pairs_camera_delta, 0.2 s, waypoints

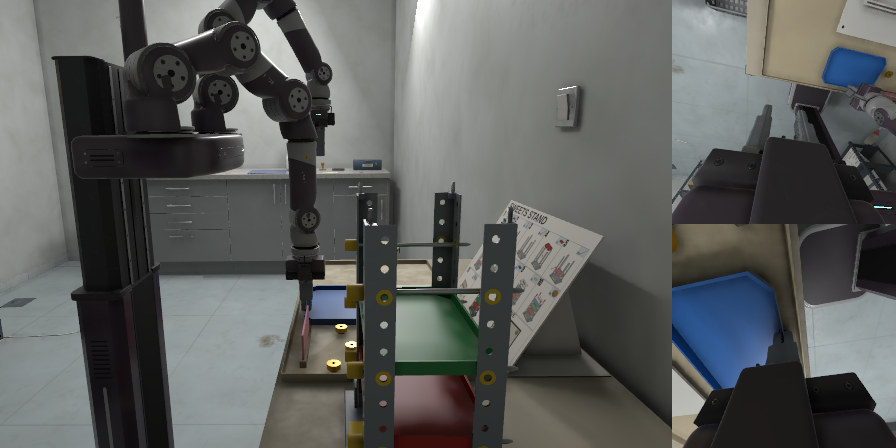R -74 202 1128, 1 98 21, -100 1 1, 2. L -49 -219 1358, 1 98 20, 0 20 -98, 34. Base. Camera 444, -1 -98 -20

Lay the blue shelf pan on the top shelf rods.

R: position x=-1 y=-20 z=-4 rotation rx=+0.0 ry=-0.1 rz=+0.0 grip=-2 | L: position x=+0 y=+0 z=+0 | base forward=+0 left=+0 turn_left=+0.0
